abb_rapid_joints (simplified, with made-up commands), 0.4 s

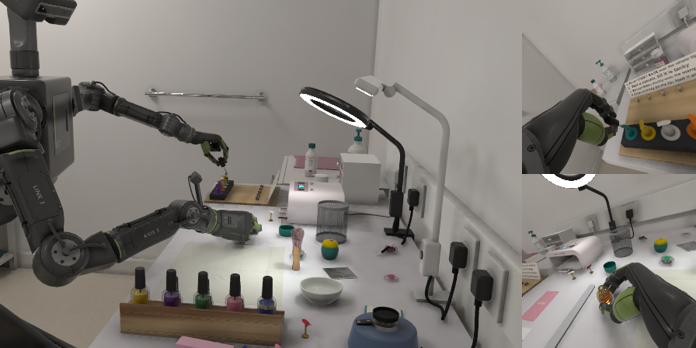R joints 23 28 -37 99 27 -33 70, 555 -47 20, 25 78 -58, 97 -21 14, 23, tips 14 28 124, 24 67 126, 7 66 125, -10 43 56, -22 42 51. L joints 99 88 -117 104 19 -29 80, 524 498 101, 44 7 -89, -87 -23 -45, 9, tips 15 -35 124, 24 -59 125, 7 -58 125, -10 -43 56, -22 -41 51. Torso joints 315. Base. Camera 419 -1368 455, 13 97 -21, 99 -13 3
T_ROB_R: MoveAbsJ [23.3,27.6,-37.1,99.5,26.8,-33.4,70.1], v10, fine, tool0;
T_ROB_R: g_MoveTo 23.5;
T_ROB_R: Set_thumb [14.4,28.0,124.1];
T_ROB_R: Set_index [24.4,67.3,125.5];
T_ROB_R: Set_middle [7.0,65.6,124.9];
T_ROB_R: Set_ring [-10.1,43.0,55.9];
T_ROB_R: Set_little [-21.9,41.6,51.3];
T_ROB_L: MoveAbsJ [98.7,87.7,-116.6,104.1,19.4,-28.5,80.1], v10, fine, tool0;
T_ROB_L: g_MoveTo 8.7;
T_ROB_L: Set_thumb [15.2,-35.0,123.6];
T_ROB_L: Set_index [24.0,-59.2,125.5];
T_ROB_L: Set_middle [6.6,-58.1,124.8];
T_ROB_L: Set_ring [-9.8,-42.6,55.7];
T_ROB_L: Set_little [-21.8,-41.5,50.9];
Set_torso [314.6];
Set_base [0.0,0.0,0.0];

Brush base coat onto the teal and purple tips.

T_ROB_R: MoveAbsJ [23.2,27.6,-37.1,99.3,26.7,-33.3,70.0], v10, fine, tool0;
T_ROB_R: g_MoveTo 8.7;
T_ROB_R: Set_thumb [15.7,56.9,113.1];
T_ROB_R: Set_index [21.5,47.9,119.1];
T_ROB_R: Set_middle [5.7,54.1,120.8];
T_ROB_R: Set_ring [-10.2,43.2,55.7];
T_ROB_R: Set_little [-21.2,40.8,52.1];
T_ROB_L: MoveAbsJ [98.5,87.9,-116.5,105.1,18.5,-29.4,81.0], v20, fine, tool0;
T_ROB_L: g_MoveTo 0.0;
T_ROB_L: Set_thumb [18.2,-49.0,118.6];
T_ROB_L: Set_index [21.4,-46.7,120.7];
T_ROB_L: Set_middle [6.6,-55.3,123.8];
T_ROB_L: Set_ring [-10.2,-42.4,55.9];
T_ROB_L: Set_little [-21.4,-41.4,51.2];
